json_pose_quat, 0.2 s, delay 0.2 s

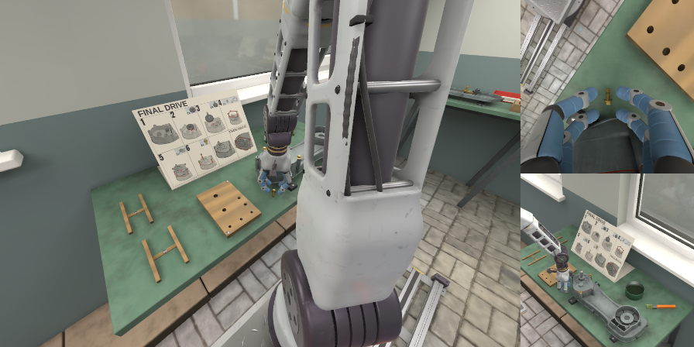R 624 -191 47, 0 0 -100, 75 66 0, 26, tips 19 -21 147, 18 21 147, -18 21 147, -18 -21 146. Base. Head -39 40. Camera 303 136 490, 59 -48 -64, -63 -77 0
{"arm": {"position": [0.624, -0.191, 0.047], "rotation": [0.002, 0.414, 0.910, -0.001], "gripper": 0.026, "thumb": [0.019, -0.021, 0.147], "index": [0.018, 0.021, 0.147], "middle": [-0.018, 0.021, 0.147], "ring": [-0.018, -0.021, 0.146]}, "base": [0.000, 0.000, 0.000], "head": [-0.685, 0.699]}

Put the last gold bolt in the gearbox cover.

{"arm": {"position": [0.625, -0.190, 0.025], "gripper": 0.024, "thumb": [0.019, -0.020, 0.147], "index": [0.018, 0.020, 0.147], "middle": [-0.018, 0.021, 0.146]}}
